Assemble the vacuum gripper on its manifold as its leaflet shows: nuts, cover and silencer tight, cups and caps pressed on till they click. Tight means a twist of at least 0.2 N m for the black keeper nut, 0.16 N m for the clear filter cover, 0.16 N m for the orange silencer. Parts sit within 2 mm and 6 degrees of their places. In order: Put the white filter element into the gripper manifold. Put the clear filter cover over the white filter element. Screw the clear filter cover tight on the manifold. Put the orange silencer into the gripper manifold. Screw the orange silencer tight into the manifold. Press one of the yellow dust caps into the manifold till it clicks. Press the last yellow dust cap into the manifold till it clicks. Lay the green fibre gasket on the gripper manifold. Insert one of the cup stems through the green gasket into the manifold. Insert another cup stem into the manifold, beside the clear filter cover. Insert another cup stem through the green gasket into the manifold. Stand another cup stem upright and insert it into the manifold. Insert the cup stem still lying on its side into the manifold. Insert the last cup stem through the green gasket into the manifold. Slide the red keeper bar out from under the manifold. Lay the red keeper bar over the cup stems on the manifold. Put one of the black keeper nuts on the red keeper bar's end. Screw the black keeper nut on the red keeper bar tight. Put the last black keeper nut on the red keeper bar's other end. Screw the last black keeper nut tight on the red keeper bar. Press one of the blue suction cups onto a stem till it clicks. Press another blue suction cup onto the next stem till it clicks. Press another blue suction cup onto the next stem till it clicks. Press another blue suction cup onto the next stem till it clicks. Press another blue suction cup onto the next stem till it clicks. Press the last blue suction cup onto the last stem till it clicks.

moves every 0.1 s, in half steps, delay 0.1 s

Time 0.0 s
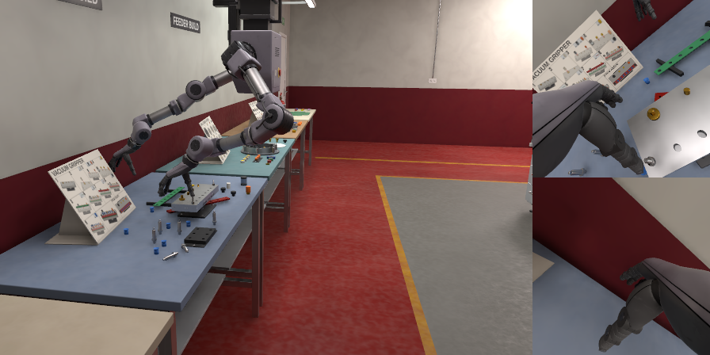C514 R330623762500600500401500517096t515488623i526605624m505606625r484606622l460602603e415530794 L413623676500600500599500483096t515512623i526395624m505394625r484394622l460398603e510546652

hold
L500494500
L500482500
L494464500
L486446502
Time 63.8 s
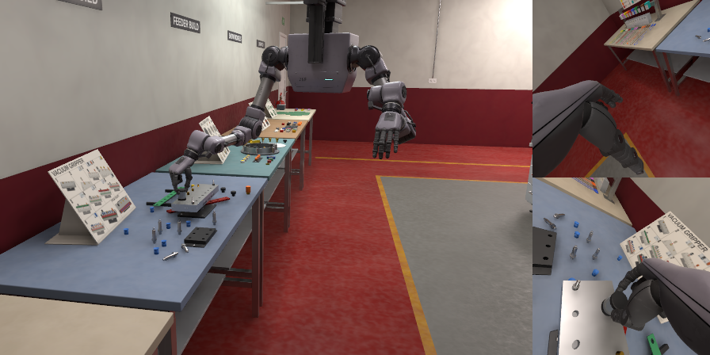C514 R413624690500600500425499434014t513527624i522566625m505545563r488543556l472540551e481570770 L599570626500600500541500591096t515512623i526395624m505394625r484394622l460398603e641563710

R500498500500548500500
R500498500503548500500
R500498500503548500500t508528490i498474489
R500498500500548500500t509531488i498471487
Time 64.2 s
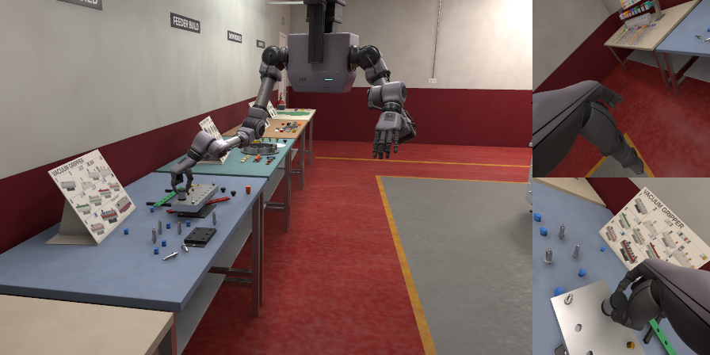C514 R414624690500600500406500467014t513527624i522566625m505545563r488543556l472540551e485569764 L599570626500600500541500591096t515512623i526395624m505394625r484394622l460398603e641563710

R501498501500548500500
R501498501501548499500
R501498501501548499500
R501496501501544499500
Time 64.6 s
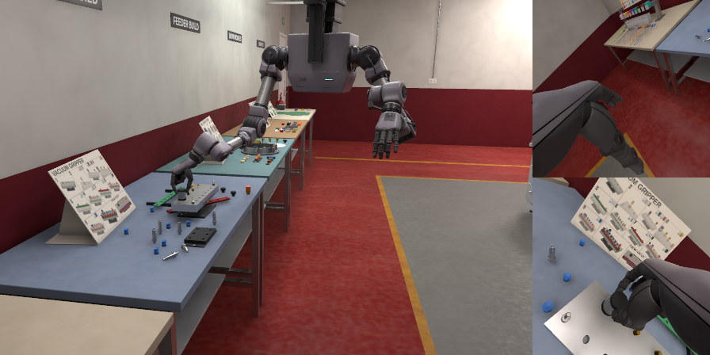C514 R414624690500600499400500499013t512527624i522566625m505545563r488543556l472540551e486567757 L599570626500600500541500591096t515512623i526395624m505394625r484394622l460398603e641563710

R500500500500484500500
hold
Rt512531488
hold
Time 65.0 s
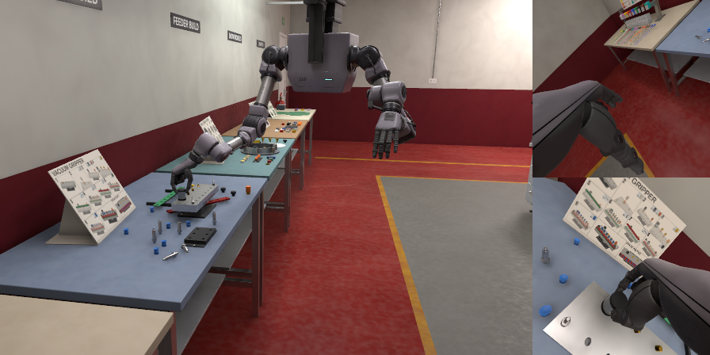C514 R414624690500600499400500501014t515527624i522566625m505545563r488543556l472540551e486567756 L599570626500600500541500591096t515512623i526395624m505394625r484394622l460398603e641563710

hold
R500500500500506500500
R501500499500514500500
R501500499500520500500
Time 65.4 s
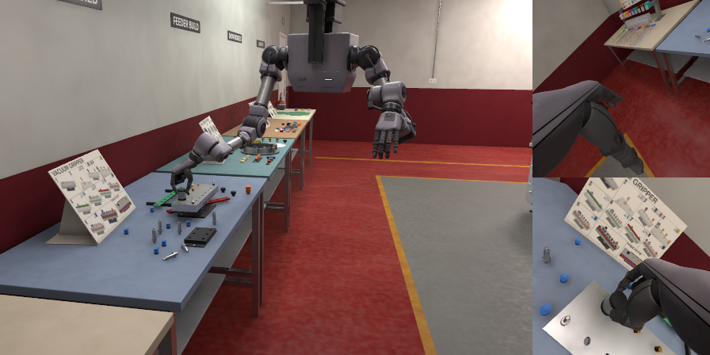C514 R414624690500600499400500502014t515527624i522566625m505545563r488543556l472540551e486566756 L599570626500600500541500591096t515512623i526395624m505394625r484394622l460398603e641563710

R501500499500524500500
R500500500500524500500
R500500500500520500500
R501498501501512499500
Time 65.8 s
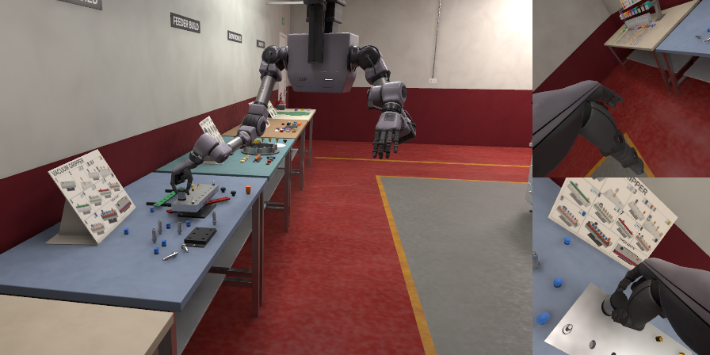C514 R414624690499600499401500517013t512527624i522566625m505545563r488543556l472540551e486564752 L599570626500600500541500591096t515512623i526395624m505394625r484394622l460398603e641563710

hold
hold
Rt514531488
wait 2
Rt508516496i499485495
Rt499500500i500499500
Rt500499500i500501500
R500498503
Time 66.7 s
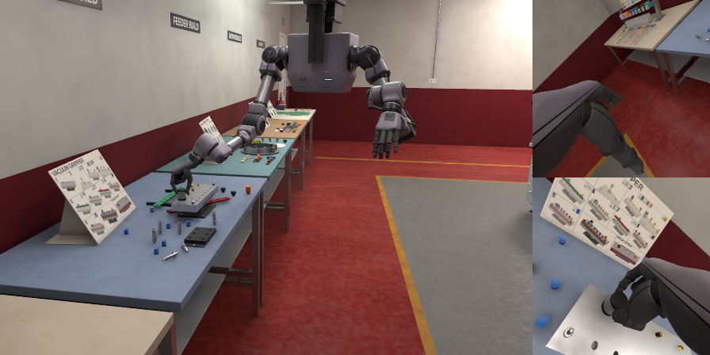C514 R414624690500600500402500521014t510527624i522567625m505545563r488543556l472540551e486564751 L599570626500600500541500591096t515512623i526395624m505394625r484394622l460398603e641563710

Rt501500500i500500499
R500498500t501499500i500500499
Rt501495500i500504500m500500501r500500501
Rt503493500i500505501m500499505r500498505l500499504
R500498500t503496500m500500506r500498506
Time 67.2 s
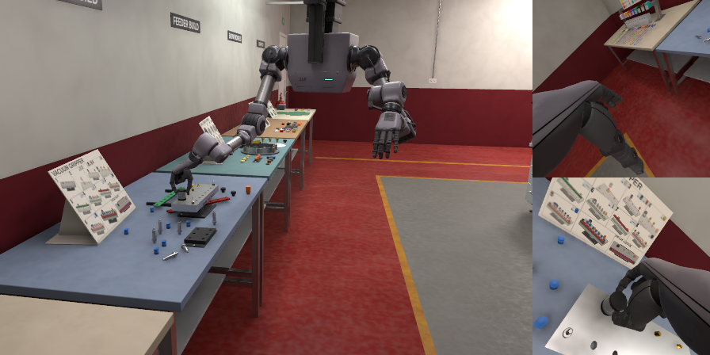C514 R414624690500600500402500522019t511524624i523570625m505545563r488543556l472540551e485563751 L599570626500600500541500591096t515512623i526395624m505394625r484394622l460398603e641563710

R500492500t503497500i500503500m500500506r500498506l500499505
R501482501t502502500i500498500m500500507r500499506l500499506
R503466506500496500500t502506500i500495499m500499505
R510456516500494500500t501501500i500499500m500499504r500500503l500499503
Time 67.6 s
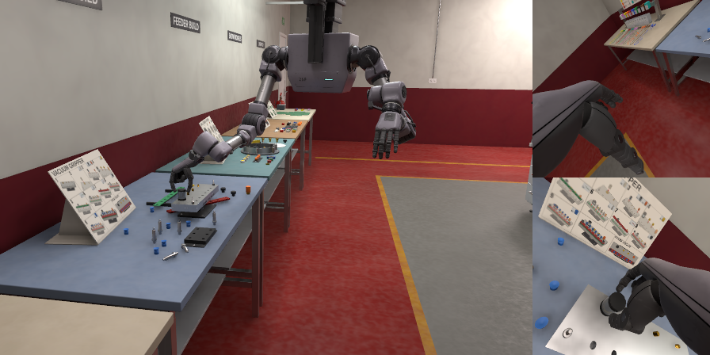C514 R414622690500600500402500522025t514519624i523574626m505544570r489540563l473538556e486564751 L599570626500600500541500591096t515512623i526395624m505394625r484394622l460398603e641563710

R525460535500490500500t501503500i500497500m500500501
R540474556500486500500t500498500i500501500m500500501
R557498581500484500500
R567516596500482500500i500501500
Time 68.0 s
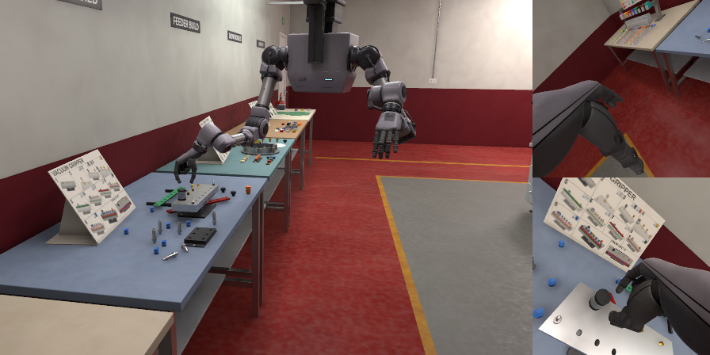C514 R419614697500600499401500515020t515523624i523570625m505543574r489540566l473538559e490569761 L598570626500600500541500591096t515512623i526395624m505394625r484394622l460398603e641563710

R577526607501482499500
R574528606501482499500
R575528608501482499500
R577528609500482500500
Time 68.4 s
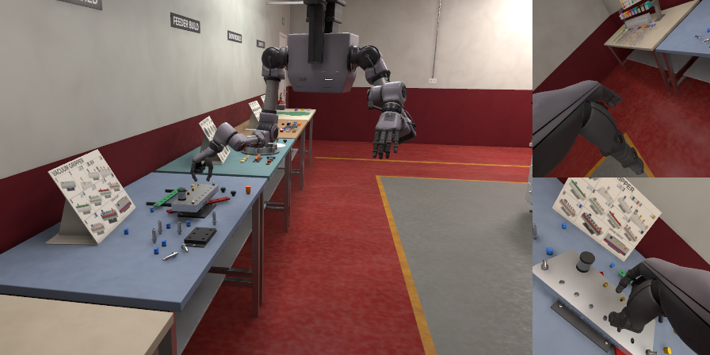C514 R433618717500600499400500503022t515521624i523572625m505543574r489540566l473538559e503577785 L599570626500600500541500591096t515512623i526395624m505394625r484394622l460398603e641563710

R577528607500482500500
R574528606500482500500
R574526606500482497500
R574526606500484497500
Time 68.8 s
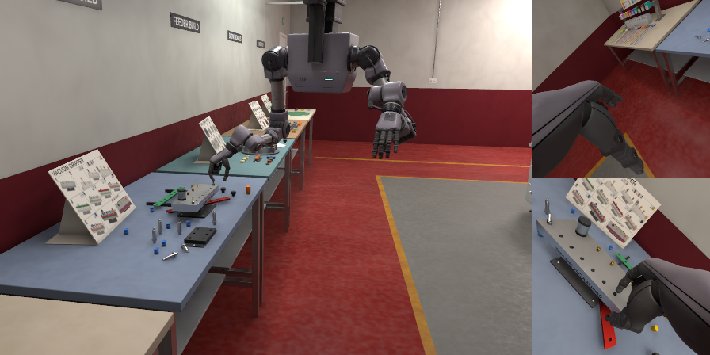C514 R449623739499600500401499489022t515521624i523572625m505543574r489540566l473538559e518575811 L599570626500600500541500591096t515512623i526395624m505394625r484394622l460398603e641563710

R577526609500482500500
R575526605500482500500
R574526604500482500500
R570528599500484500500
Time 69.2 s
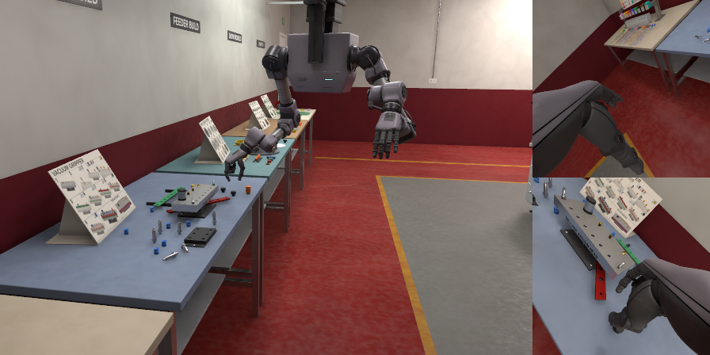C514 R464628761500600500403500477022t515521624i523572625m505543574r489540566l473538559e533563834 L599570626500600500541500591096t515512623i526395624m505394625r484394622l460398603e641563710

R562530588499486499500
R548528568499488499500
R527524540
R514518520
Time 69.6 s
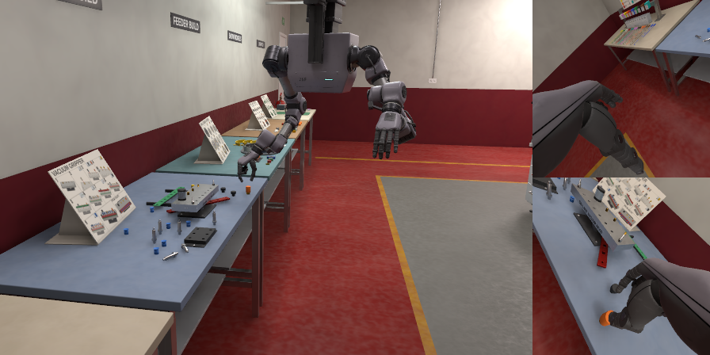C514 R476633778500600500405500468022t515521624i523572625m505543574r489540566l473538559e540549848 L599570626500600500541500591096t515512623i526395624m505394625r484394622l460398603e641563710

hold
R501504501
R500500500500498500500
hold
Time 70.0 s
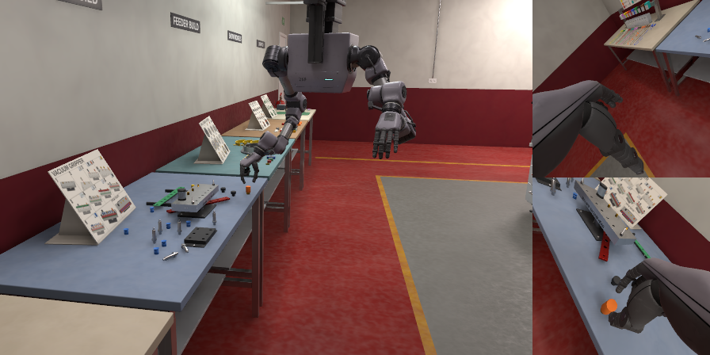C514 R479636782500600499406500466022t515521624i523572625m505543574r489540566l473538559e540548849 L599570626500600500541500591096t515512623i526395624m505394625r484394622l460398603e641563710

hold
hold
hold
R497508500
R497516500
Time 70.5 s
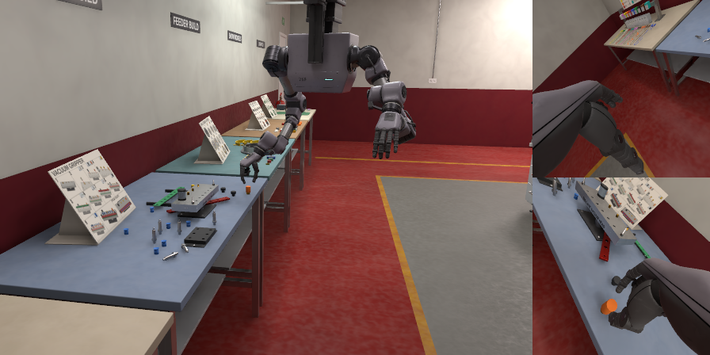C514 R479636782500600500406500465022t515521624i523572625m505543574r489540566l473538559e540547849 L599570626500600500541500591096t515512623i526395624m505394625r484394622l460398603e641563710

R497528500
R497536500t500501500i500499500
R497532500t500505500i500495500
R500522500t500508500i499492500
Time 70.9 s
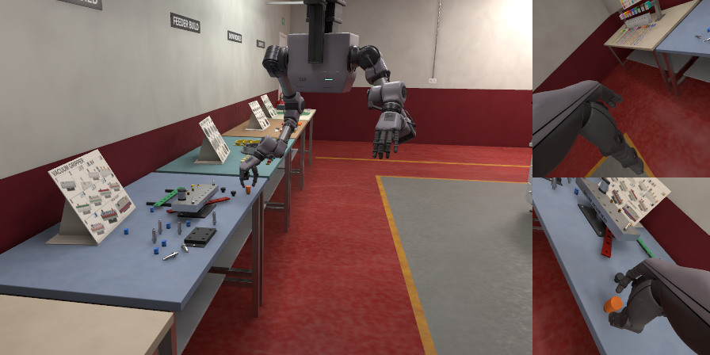C514 R478642782500600500406500465021t515521624i523571625m505543574r489540566l473538559e538550848 L599570626500600500541500591096t515512623i526395624m505394625r484394622l460398603e641563710

R501512501t500511500i499490500
Rt500503499i500497499m500500499
Rt501508498i500491497m500500497r500500498l500500498
Rt502514496i499486495r500500497
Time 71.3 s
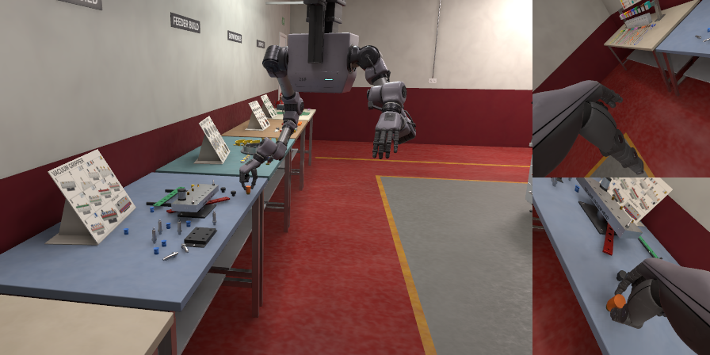C514 R478645782500600499406500465011t515528624i522564625m505543574r489540566l473538559e536551848 L598570626500600500541500591096t515512623i526395624m505394625r484394622l460398603e641563710

Rt502515496i499485495m500500497l500500497
Rt502516495m500500497r500500497
Ri499485495m500500497r500500497l500500498
R497494497m500500497l500500498
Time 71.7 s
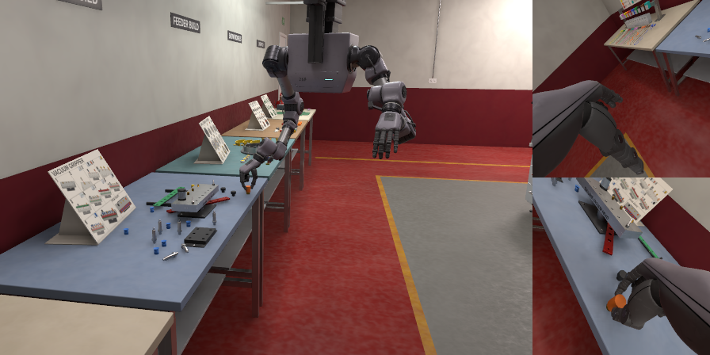C514 R478645782500600499406500465008t514530624i522563625m505543570r489540562l473538556e536551848 L599570626500600500541500591096t515512623i526395624m505394625r484394622l460398603e641563710

R492486494500496500500t504515496m500500497r500500497l500500498
R478472482500490500500
R460460472500482500500m500500497r500501497l500501498
R437450455500474500500
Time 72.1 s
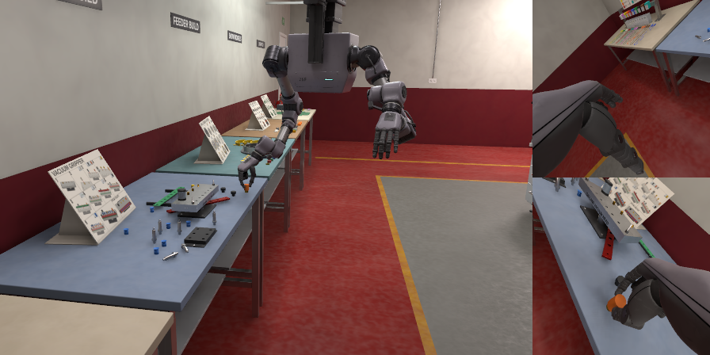C514 R475641779500600499408500461008t514530624i522563625m505543567r489540559l473538554e535551848 L599570626500600500541500591096t515512623i526395624m505394625r484394622l460398603e641563710

R422444444500466500500
R412440437500460500500m500501498r500501499l500501498
R411438436501458501500
R410438434501458501500
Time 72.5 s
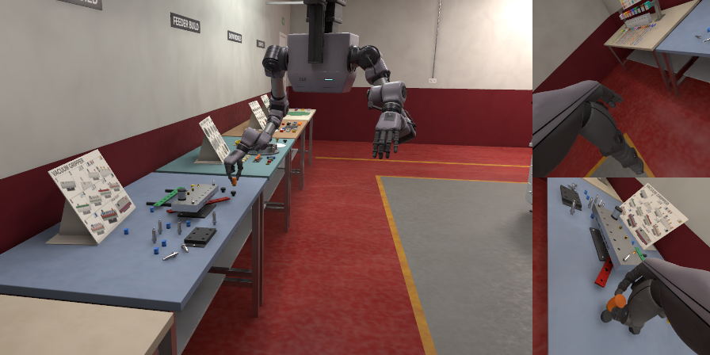C514 R459629768501600499421500439009t514530624i522563625m505544564r488542557l473539552e517553851 L599570626500600500541500591096t515512623i526395624m505394625r484394622l460398603e641563710

R411442436500460500500m500501499r500501499l500501499
R410448434500460500500
R414458438500462500500
R415476437500462500500
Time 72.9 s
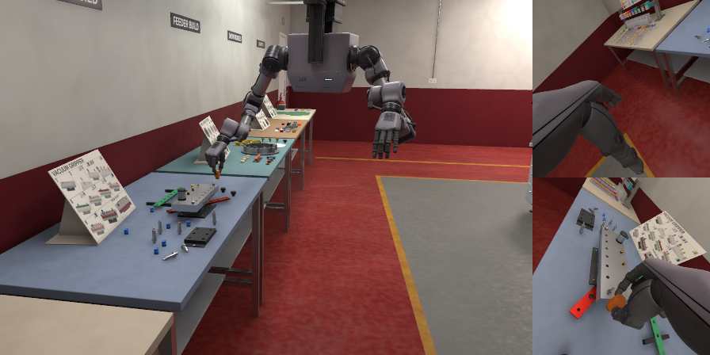C514 R441618755500600500441500419009t514530624i522563625m505545563r488543556l472540551e482548851 L598570626500600500541500591096t515512623i526395624m505394625r484394622l460398603e641563710

R417496441500466500500
R432514449499472501500
R449520461499478501500
R469522477500486500500
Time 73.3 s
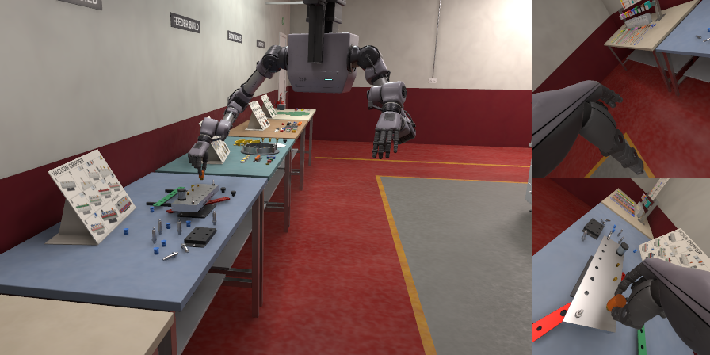C514 R425618743500600500462500408009t514530624i522563625m505545563r488543556l472540551e463546840 L598570626500600500541500591096t515512623i526395624m505394625r484394622l460398603e641563710

R485516490500494500500
hold
R500504500
hold
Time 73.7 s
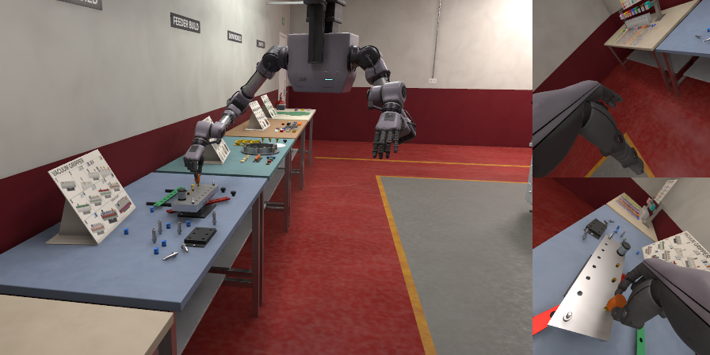C514 R422621741500600500466500406009t514530624i522563625m505545563r488543556l472540551e463550835 L599570626500600500541500591096t515512623i526395624m505394625r484394622l460398603e641563710

hold
hold
R503502500
R506506500
R506508500t505515496
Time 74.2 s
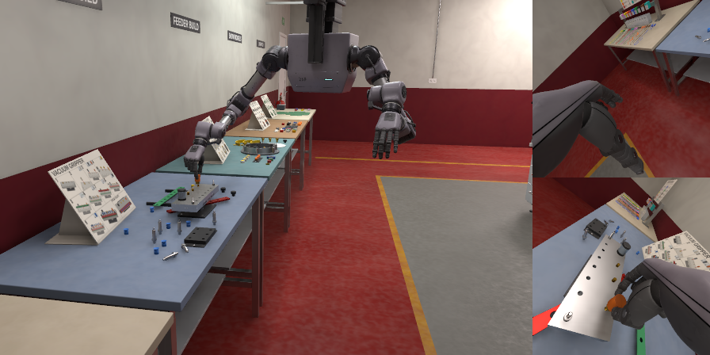C514 R422621741500600500466500406009t514530624i522563625m505545563r488543556l472540551e463550835 L598570626500600500541500591096t515512623i526395624m505394625r484394622l460398603e641563710

R503510500
R500510500
R499510499
hold
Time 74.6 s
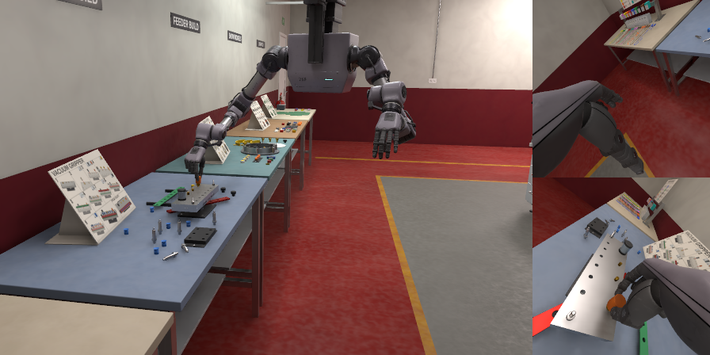C514 R423623741500600500466500406010t515530624i522563625m505545563r488543556l472540551e465552834 L599570626500600500541500591096t515512623i526395624m505394625r484394622l460398603e641563710

R500502500
R500500500
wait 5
R501500499500522500500t503519494i498483494
R500500500500548500500t503520493i498482493
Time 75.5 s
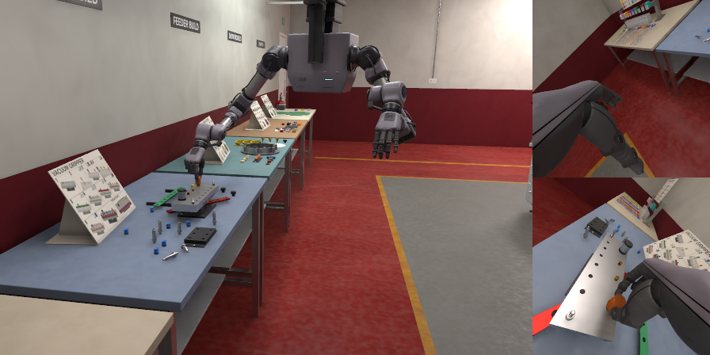C514 R422623741500600500466500406010t515529624i522562625m505545563r488543556l472540551e465552834 L599570626500600500541500591096t515512623i526395624m505394625r484394622l460398603e641563710

R503502500500574500500
R500502500500592500500
R500502500500604500500t505520494
R500502500501608501500
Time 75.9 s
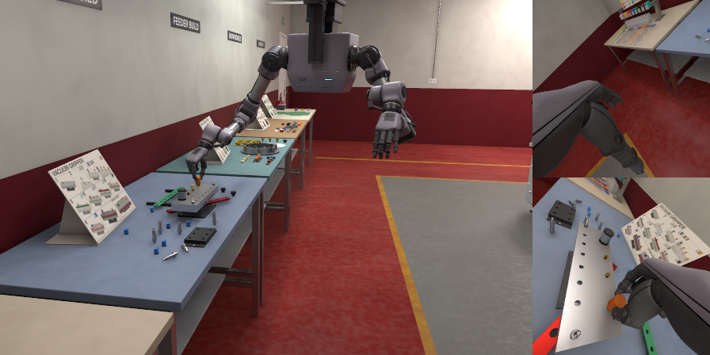C514 R423623741501600500427500431009t514530624i522562625m505545563r488543556l472540551e477561830 L599570626500600500541500591096t515512623i526395624m505394625r484394622l460398603e641563710

R500502500501606501500
R501502501501606501500
R501502501501608501500
R503502500503604500500
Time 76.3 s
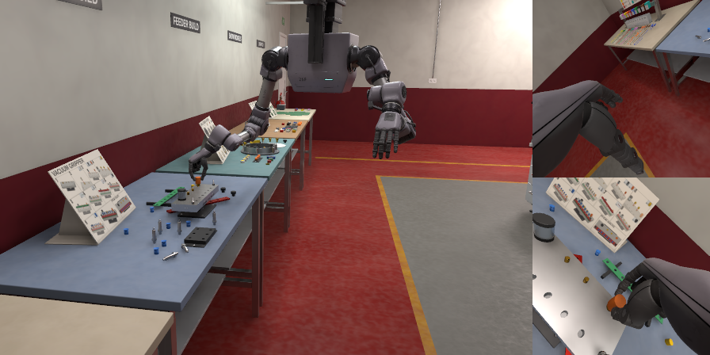C514 R423624741500600499400500500009t514530624i522562625m505545563r488543556l472540551e490573812 L599570626500600500541500591096t515512623i526395624m505394625r484394622l460398603e641563710

R501502499503606500500
R501502499501604499500t504515496i499486495
R503502500501590499500t501505499i499495499
R501502501501566499500t500499500i500499500
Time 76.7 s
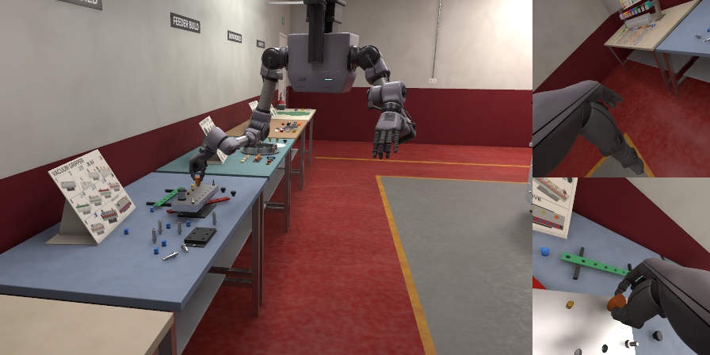C514 R423624741500600499426501567009t514530624i522563625m505545563r488543556l472540551e490575792 L598570626500600500541500591096t515512623i526395624m505394625r484394622l460398603e641564710

R501502501503538500500i500501500
Rt500499500
R501502501501502499500t501499500i500501500
Rt501498500i500502500
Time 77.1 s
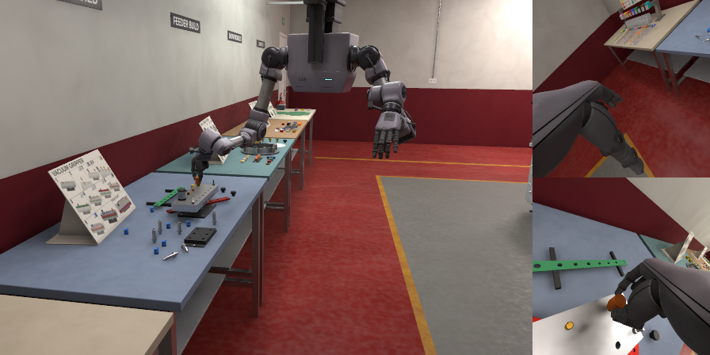C514 R423624741499600500450500586012t514528624i522565626m505545563r488543556l472540551e487574784 L598570626500600500541500591096t515512623i526395624m505394625r484394622l460398603e641563710

R500500500t500497500
R500500500500496500500t500498500
R500500500500474500500m500499504r500499503l500499503
R500500503500446500500m500499506r500498506l501498505
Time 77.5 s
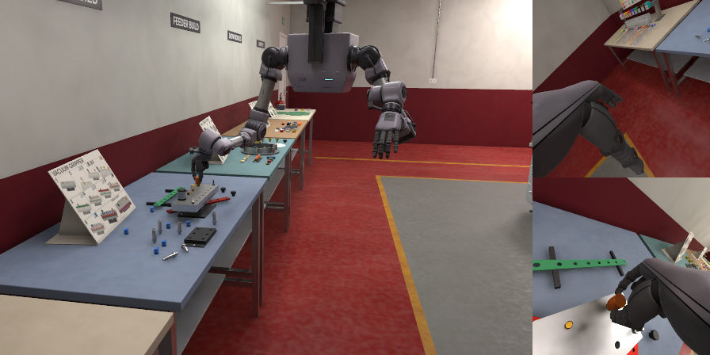C514 R423624741500600500449500586015t514526624i522566626m505545563r488543556l472540551e487574784 L599570626500600500541500591096t515512623i526395624m505394625r484394622l460398603e641563710

R501500504500416500500t501500500i500501500r500497507l501497506
R498498504500392500500m500500506r500499506l500499505
R497498503500380500500m500500505r500500504l500500504
R497498503499380501500m500499505r500500503
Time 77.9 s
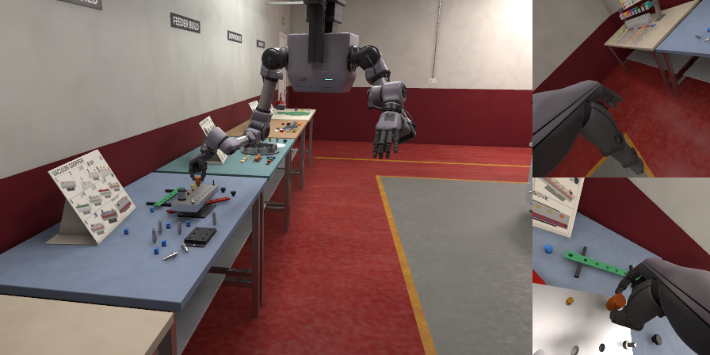C514 R423624741500600500417500556015t515525624i522567626m505544568r489540562l473537556e491575798 L599570626500600500541500591096t515512623i526395624m505394625r484394622l460398603e641563710

R497498500499376501500
R497498500497376500500
R497498497497376500500
R497498497497380500500
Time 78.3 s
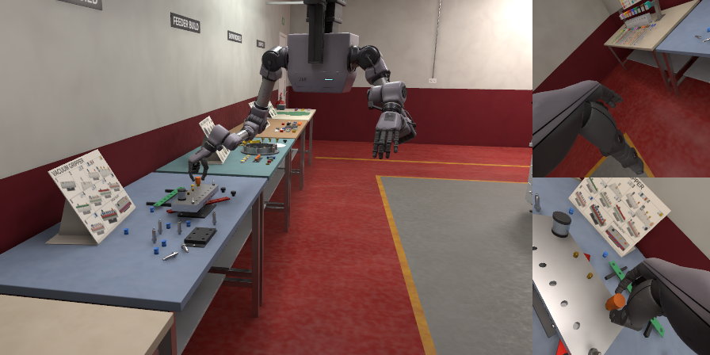C514 R422624742500600501407500464015t515525624i522567626m505543574r489540566l473538559e485568822 L599570626500600500541500591096t515512623i526395624m505394625r484394622l460398603e641563710

R499498496497386497500
R497498497497394497500
R497498497499402499500
R500500497499404499500
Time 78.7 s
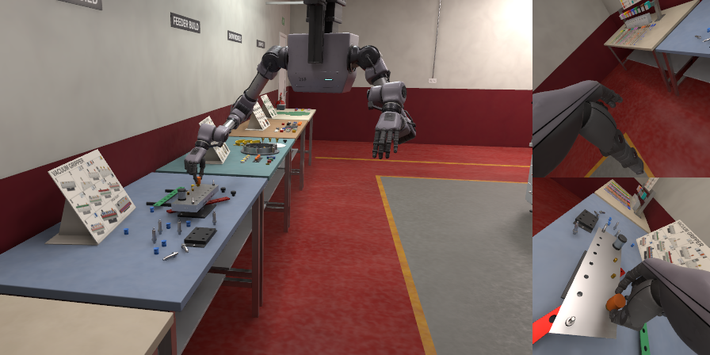C514 R422624741500600501462501408015t515525624i522567626m505543574r489540566l473538559e467554833 L598570626500600500541500591096t515512623i526395624m505394625r484394622l460398603e641563710

R499498496499406499500
R499496496500404497500
R502496496500396497500
R503496494500388497500
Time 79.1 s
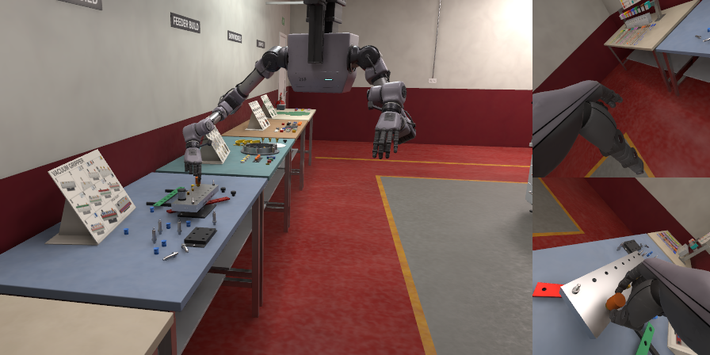C514 R422624741498600501528501404015t515525624i522567626m505543574r489540566l473538559e453547827 L598570626500600500541500591096t515512623i526395624m505394625r484394622l460398603e641563710

R504496496500386497500i500499500
R506496497500392497500t500504500i500496500
R504496496502414496500i500495500
R501498499503464497500t500504500
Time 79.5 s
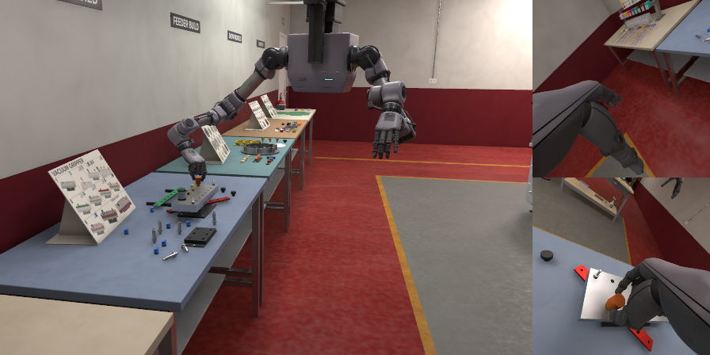C514 R422624740499600499583501444015t515526624i522567626m505543574r489540566l473538559e452554807 L599570626500600500541500591096t515512623i526395624m505394625r484394622l460398603e641564710

R500500500501522499500t500501499i500498499
R498502504503570500500t500510498i499491497m500500498r500500498l500500499
R498502504501602499500t502518495i499483494m500500497r500500497l500500497
R497500503500614500500t503520494i498480492m500500497
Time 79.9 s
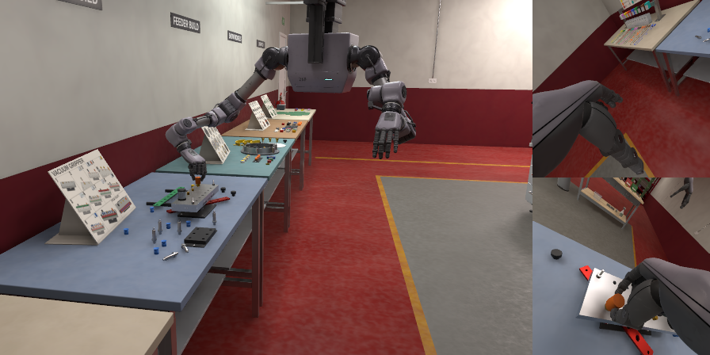C514 R422624740499600500585500447010t514528624i522564625m505543574r489540566l473538559e452554808 L598570626500600500541500591096t515512623i526395624m505394625r484394622l460398603e641563710

R497500503499614499500t504520494i498480492m500500497r500500497
R497500503497606500500i498479492m500500497r500500497l500500498
R500498503497602500500t505519494m500500497l500500498
R500498503499596501500i498480492m500500497r500500497l500500498
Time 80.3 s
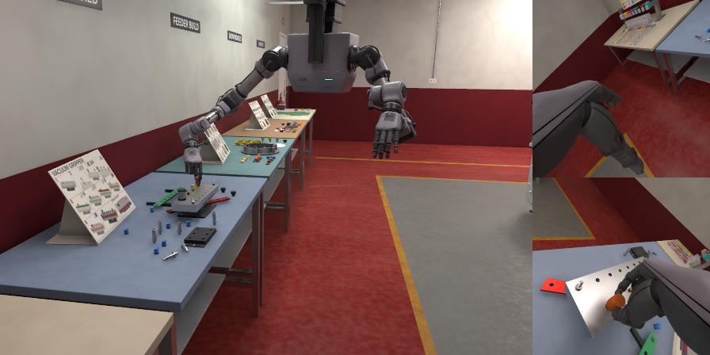C514 R422624741500600501523501403008t513530624i522563625m505543570r489540562l473538556e453546828 L599570626500600500541500591096t515512623i526395624m505394625r484394622l460398603e641563710

R500500503499598501500m500500497l500501498
R501500501499600501500
R501500501499604501500t505518495i498481493m500500497r500501498l500501498
R501500501500612503500
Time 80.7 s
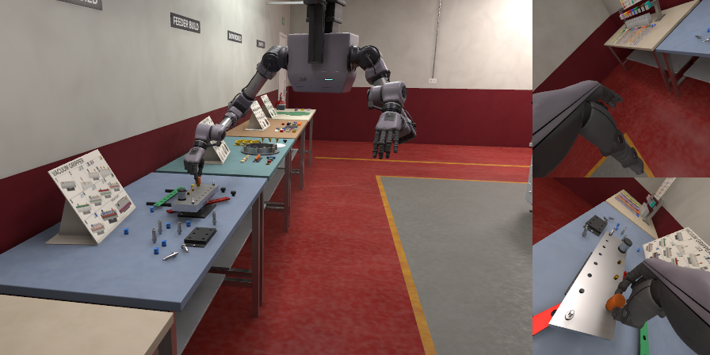C514 R422624741501600500456501410008t513530624i522563625m505543566r489540559l473539553e467554833 L599570626500600500541500591096t515512623i526395624m505394625r484394622l460398603e641563710

R503500503500620503500t505517495m500501498r500501498l500501498
R503500503501624501500t505516495i498482494r500501499
R501500501501622501500t505515495i499484494m500501499r500501499l500501499
R503500500501624501500t505514496i499485495m500501499r500502499
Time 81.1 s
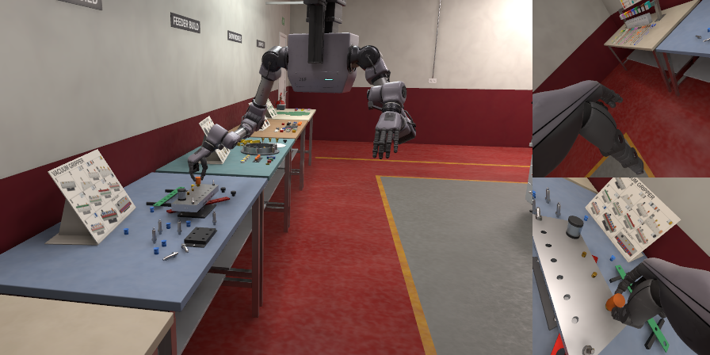C514 R422624742501600499405501470009t514530624i522563625m505544563r488541557l472540551e486569821 L599570626500600500541500591096t515512623i526395624m505394625r484394622l460398603e641563710

R504500499501622501500t504513496i499486495
R504500499503624500500
R504500499503614500500t502508498i499492498
R503498497503592500500t500501500i500499500r500499500
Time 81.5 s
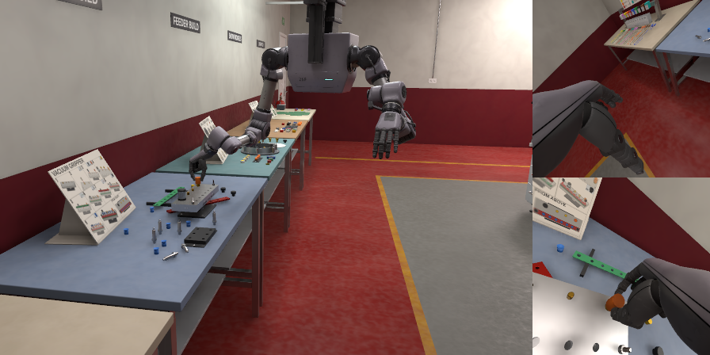C514 R423624742500600499416501554010t515529624i522562625m505545563r488543556l472540551e491575797 L599570626500600500541500591096t515512623i526395624m505394625r484394622l460398603e641564710

R503498497503562500500t500499500i500501500
R501498499501532499500
R501500499501510499500t501499500i500501500
R501500501
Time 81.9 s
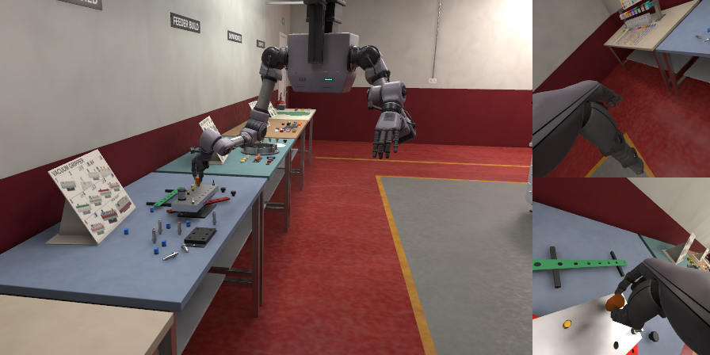C514 R423624742500600499449500586013t514527624i522565626m505545563r488542556l472540551e487574785 L598570626500600500541500591096t515512623i526395624m505394625r484394622l460398603e641563710

Rt500497500i500502500
Rt500498500i500502499
R500500500500486500500
R499500501500460500500i500501500m500499504r500499504l500499503
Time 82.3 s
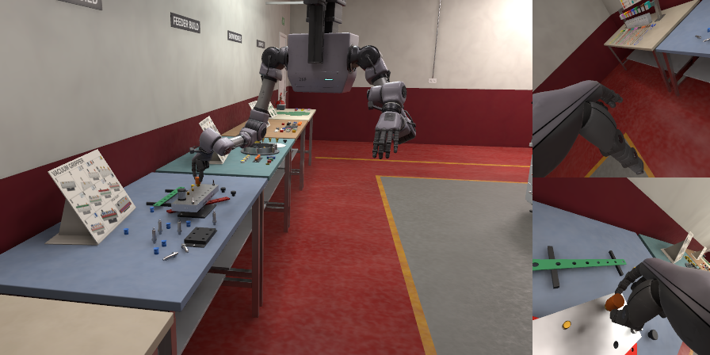C514 R424624742500600500450500586016t514525624i522566626m505545563r488542556l472540551e487574784 L599570626500600500541500591096t515512623i526395624m505394625r484394622l460398603e641563710

R499502501500430500500m500499506r500498506l501498505
R497502503500404500500r500498508l501498506
R496500501499388501500m500500506l500499505
R496498501499380501500m500500506r500500504
